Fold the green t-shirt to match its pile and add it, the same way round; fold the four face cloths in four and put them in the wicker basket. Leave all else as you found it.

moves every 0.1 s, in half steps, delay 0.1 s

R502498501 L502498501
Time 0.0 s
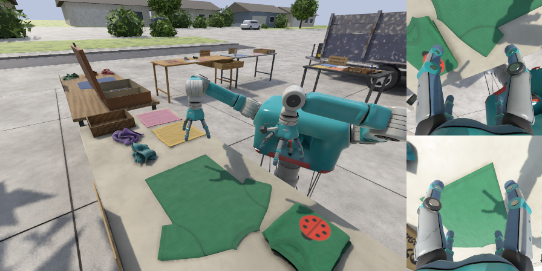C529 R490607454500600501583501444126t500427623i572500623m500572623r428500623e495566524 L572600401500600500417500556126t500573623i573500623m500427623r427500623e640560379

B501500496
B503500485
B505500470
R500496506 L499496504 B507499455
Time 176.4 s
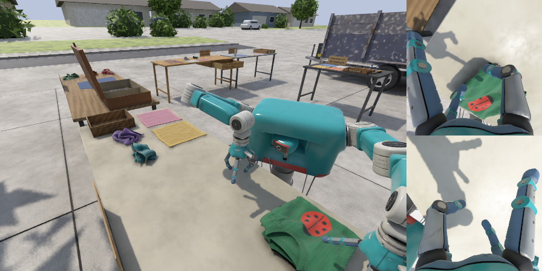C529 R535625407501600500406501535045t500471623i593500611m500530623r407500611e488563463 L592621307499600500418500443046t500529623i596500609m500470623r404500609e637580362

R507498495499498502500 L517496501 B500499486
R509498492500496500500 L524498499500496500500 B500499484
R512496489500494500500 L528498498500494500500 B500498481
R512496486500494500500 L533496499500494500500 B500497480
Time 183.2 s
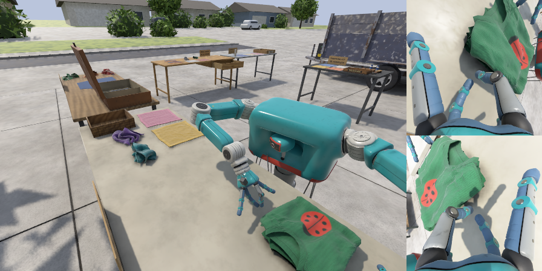C529 R551641376540571442460571558009t500488623i594500611m500511623r409500613e495589469 L598641308460571558460430558009t500511623i595500610m500489623r406500611e663600335

hold
hold
hold
Li497500502r501500501
Li490500508r510500508
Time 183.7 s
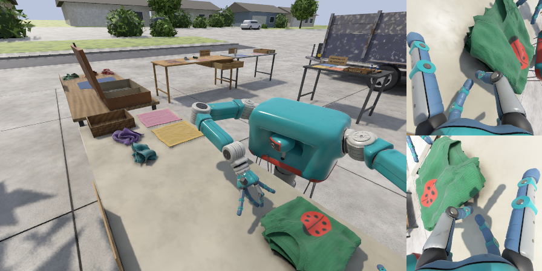C529 R551641376540571442460571558009t500488623i594500611m500511623r409500613e495589469 L598641308460571558459430558009t500511623i595500610m500489623r406500611e663600335

Li491500507r508500506
Li490500507r511500507
Li492500505r510500506
Lr511500506
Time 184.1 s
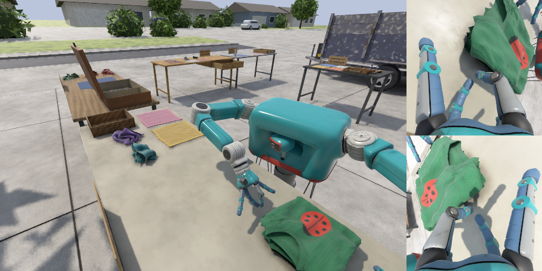C529 R551641376540571442460571558009t500488623i594500611m500511623r409500613e495589469 L598641308460571558459430558009t500511623i585500617m500489623r415500617e663600335

Li496500502r510500505
Li497500502
Li496500502r505500502
Li496500502r504500501
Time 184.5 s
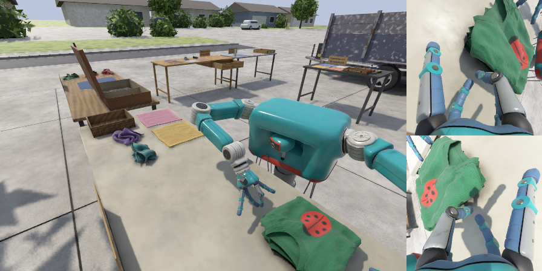C529 R551641376540571442460571558009t500488623i594500611m500511623r409500613e495589469 L598641308460571558459430558009t500511623i578500621m500489623r426500623e663600335

Li498500501
Li498500500r503500501
Li499500500r504500501
Ri495500504r505500504 Li498500501
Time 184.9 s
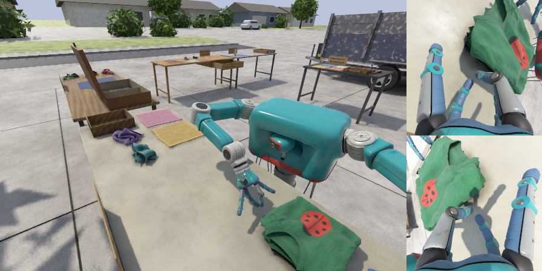C529 R551641376540571442460571558009t500488623i594500611m500511623r409500613e495589469 L598641308460571558459430558009t500511623i574500623m500489623r431500625e663600335

Rr504500503 Li495500501
Ri490500508r510500507 Li496500501r503500500
Ri491500506r508500505 Lr503500500
Ri492500505 Li496500501r503500500
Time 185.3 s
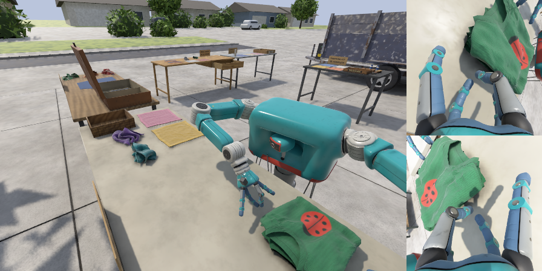C529 R551641376540571442460571558009t500488623i586500617m500511623r416500618e495589469 L598641308460571558459430558009t500511623i570500624m500489623r435500625e663600335

Ri493500504r504500502 Li495500501r504500500
Ri494500503r505500502 Li495500501r504500500
Ri495500502r506500503 Li495500501r504500500
Ri496500502r506500502 Li495500501r505500500
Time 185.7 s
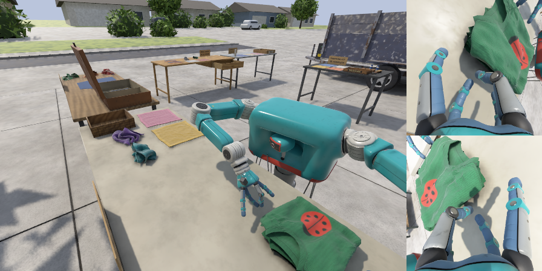C529 R551641376540571442460571558009t500488623i577500622m500511623r423500622e495589469 L598641308460571558459430558009t500511623i565500625m500489623r440500626e663600335

Ri495500502r506500502 Lr505500500
Ri495500502 Li496500500r505500500
Ri497500501r505500501 Li497500500r504500500
Ri497500501r505500501 Li497500500r504500499
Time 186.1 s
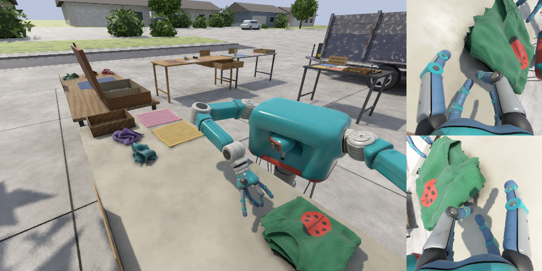C529 R551641376540571442460571558009t500488623i572500624m500511623r429500624e495589469 L598641308460571558459430558009t500511623i560500626m500489623r445500626e663600335

R503498500i497500501r505500501 L502498504i497500500r504500499
R507502501r505500501 L504500508i497500500r504500499e510494501
R513506500i497500500r505500501 L505504512i497500500r504500499e514492502
R520510501i498500500r505500501 L507506516i497500500r504500499
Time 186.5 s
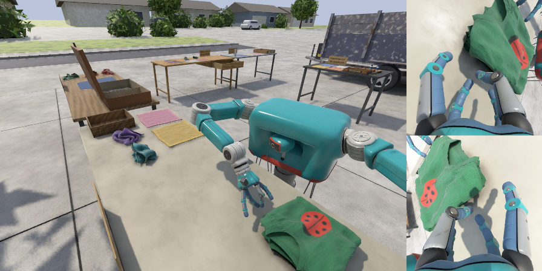C529 R551642376540571442460571558009t500488623i569500625m500511623r436500625e496589469 L599641309460571558459430558009t500511623i557500626m500489623r450500625e664599335

R521510500i498500500r504500500 L506506521i497500499r504500499
R521512497i496500501r504500500 L503508524i497500499r503500499
R519506490r503500500 L495502522i497500499
R517500486i496500500r504500500 L492498519i496500499
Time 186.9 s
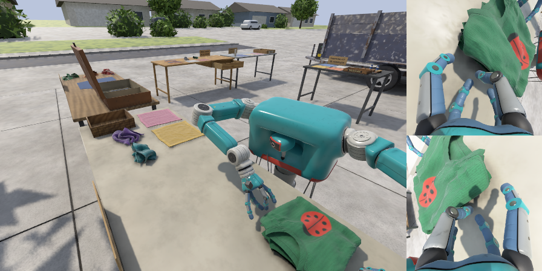C529 R556645375541571442460571558009t500488623i565500625m500511623r441500626e497589466 L599643313460571558459430558009t500511623i553500625m500489623r455500623e669599336

R515498482i497500500r504500500 L488498521i496500499
R515496482i497500500r504500500 L486498522i496500499
R517496480i496500500r504500500 L486498522i496500499
R518496479i496500500r503500499 L486496522i496500499
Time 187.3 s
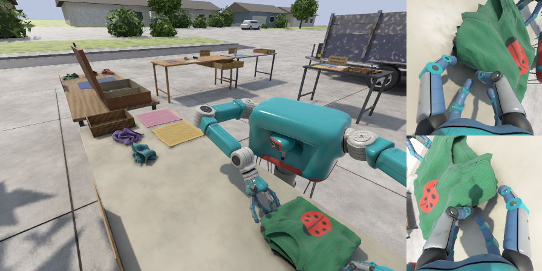C529 R559645371540571442459571558009t500488624i561500626m500511623r445500626e500590462 L596643317460571558459430558009t500511623i548500624m500489623r455500623e671598336

R518496479i496500500r503500499 L485496524
R516496477i496500500r503500499 L484496526
R517496480i496500500r504500499 L485498524
R515496482i496500500r504500499 L489498519
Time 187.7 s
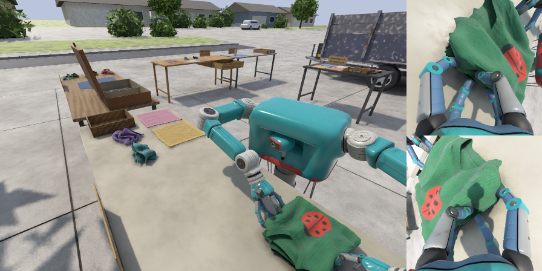C529 R563645366540571442460571558009t500488623i556500626m500511623r449500625e504591458 L593643323460571558459430558009t500511623i545500623m500489623r455500623e671598336

R512496486i496500499r504500499 L493496515
R506496492r504500499 L495496509502500501500
Ri497500499 L498496506
R503498500i496500499
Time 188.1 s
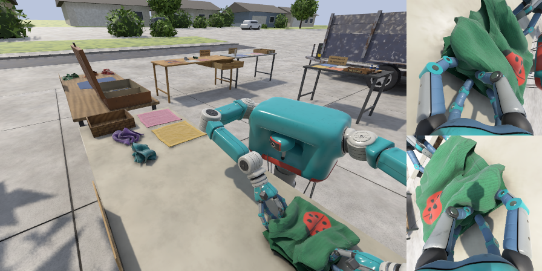C529 R564645363540571442459571558009t500489623i552500625m500511623r454500624e507592455 L591643325460571558460429558009t500511623i545500623m500489623r455500623e672598336

Ri496500499
Ri496500499
Ri496500499
hold
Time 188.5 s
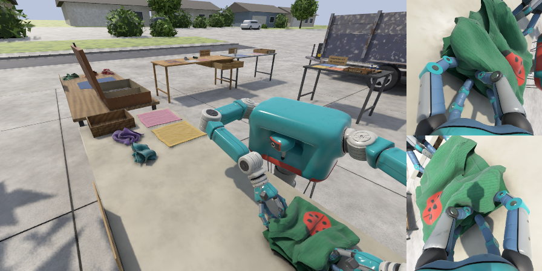C529 R565645363540571442459571558009t500489623i547500624m500511623r455500623e507592455 L591643325459571558460429558009t500511623i545500623m500489623r455500623e672598336

hold
hold
hold
R498496506 L503498497
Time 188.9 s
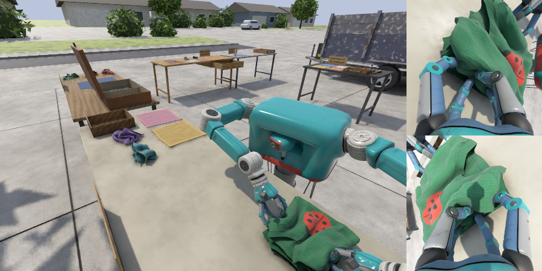C529 R565645363540571442459571558009t500489623i546500623m500511623r455500623e507592455 L591643325459571558460429558009t500511623i545500623m500489623r455500623e672598336

R494496510 L506496492
R489496517 L513496485
R486496522 L518494479
R484496528 L521494476
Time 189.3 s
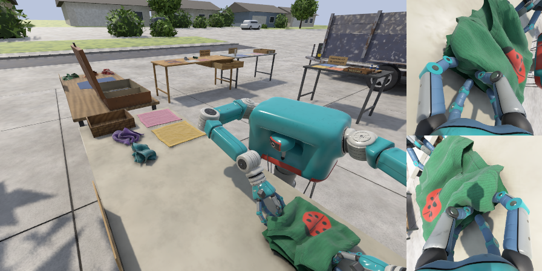C529 R563644365540571442459571558009t500489623i545500623m500511623r455500623e505591457 L593643322459571558460429558009t500511623i545500623m500489623r455500623e672598336

R483496530 L521494476
R481494529 L519496474
R481494529 L519496474
R481496529 L519494474
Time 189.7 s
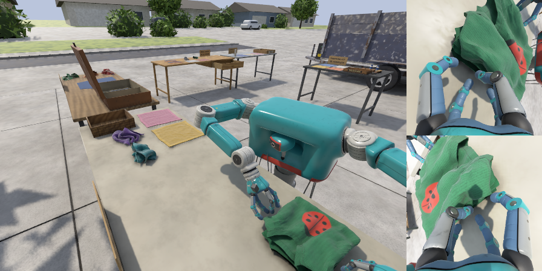C529 R559644371540571442460571558009t500489623i545500623m500511623r455500623e501590462 L597643317459570558460429558009t500511623i545500623m500489623r455500623e671599336

R484496526 L519494477
R489496519 L514496483
R493496512 L509496489
R498496506
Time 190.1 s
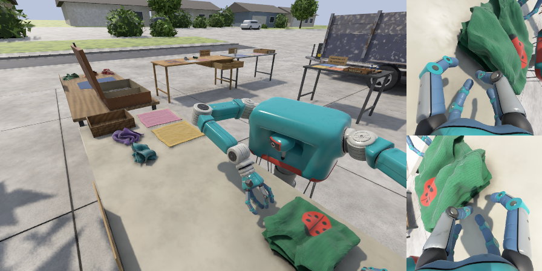C529 R555644376540571442460571558009t500489623i545500623m500511623r455500623e497589467 L600642312459570558460429558009t500511623i545500623m500489623r455500623e669599336

R500496503
hold
hold
R502492501 L502492501498500499500
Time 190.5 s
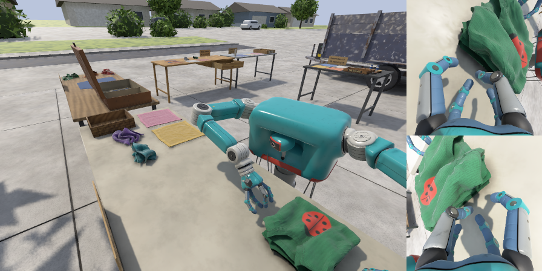C529 R555643377540571442460571558009t500489623i545500623m500511623r455500623e497589468 L600642311460571558460429558009t500511623i545500623m500489623r455500623e669599336

R502486501502500501500 L500484503497500497500
R503476500503500503500 L499474504493500496500
R504468498503500503500 L496464507491500495500
R508462496503500503500 L495458509488500493500
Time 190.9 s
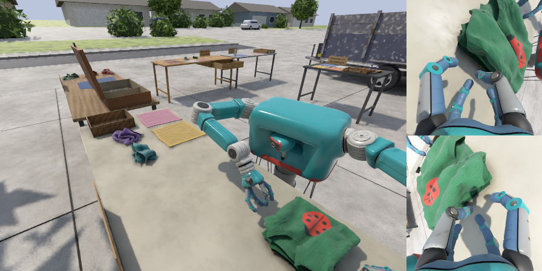C529 R555640376540572443459569559009t500489623i545500623m500511623r455500623e497587468 L600639312461574556458432560009t500511623i545500623m500489623r455500623e670597336

R509460495505500504500 L494456510486500491500
R509464492506500505500 L493464512486500491500
R511470491506500505500 L491474514486500491500
R512478489506500502500 L489482517488500490500
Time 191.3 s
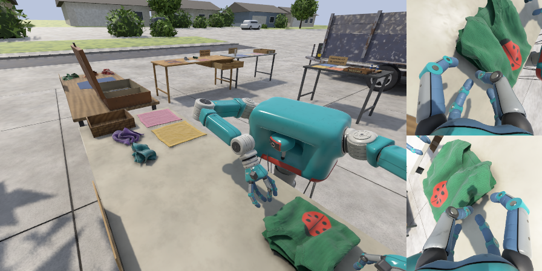C529 R557633375537575446457566562009t500489623i545500623m500511623r455500623e499582465 L599631314466581548454441567009t500511623i545500623m500489623r455500623e671592336

R514484486506500502500 L486486520488500490500e499478504
R518488481505500504500e526484475 L486490522488500493500
R522488474506500505500e533484470 L485490524488500493500
R527490471506500505500e535492467 L482490527486500491500
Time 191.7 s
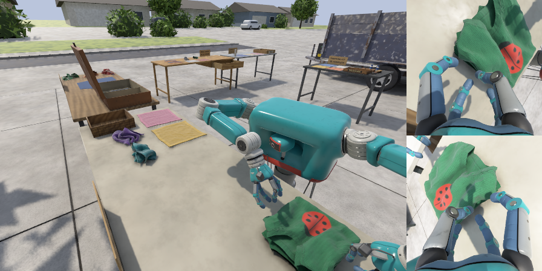C529 R560630371536578449455562564009t500489623i545500623m500511623r455500623e504580461 L596629318472587540450451572009t500511623i545500623m500489623r455500623e671587337

R529492469505500504500 L480492527486500491500
R526492469505500504500 L480492527488500490500
R524494471505500504500 L481494529488500490500
R520494473505500504500 L482494527486500491500
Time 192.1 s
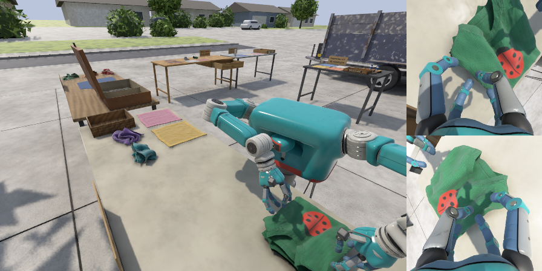C529 R565629364533582453453557567009t500489623i545500623m500511623r455500623e512579453 L591628323479593531447463576009t500511623i545500623m500489623r455500623e669585337

R518496476505500504500 L484496526486500491500
R517508483505500504500 L486498522488500493500
R513520488 L489506519490500494500
R508530491502500501500 L490522518491500492500
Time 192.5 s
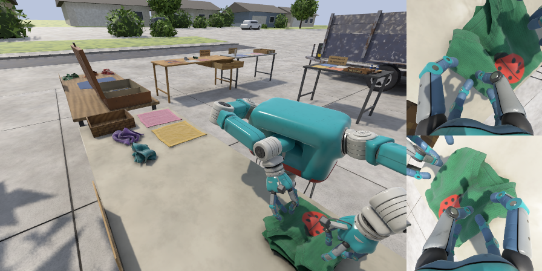C529 R569630359531584456452554569009t500489623i545500623m500511623r455500623e519580447 L588628328484596522445473579009t500511623i545500623m500489623r455500623e666583337

R505534494 L493536515492500494500
R503534497 L495542509
R501532498 L498538506
R503528500 L500534503
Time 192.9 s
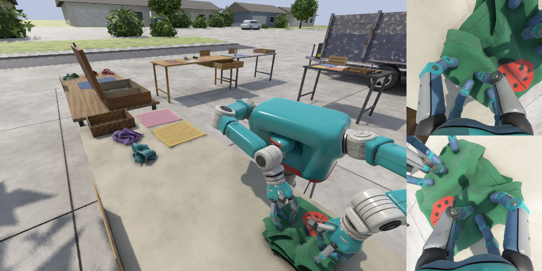C529 R570638358531585457452553569009t500489623i545500623m500511623r455500623e521584445 L586636331488598517444479580009t500511623i545500623m500489623r455500623e664585337

R503522500 L500528503e498504499
R502516501 L502520501
R500508503 L502510501
R502504501 L502506501498500499500
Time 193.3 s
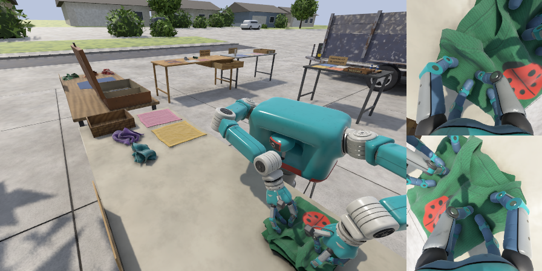C529 R570643358531585456452553569009t500489623i545500623m500510623r455500623e521586445 L586642331488598517444479580009t500511623i545500623m500489623r455500623e664586336

hold
hold
hold
R502486501 L502490501
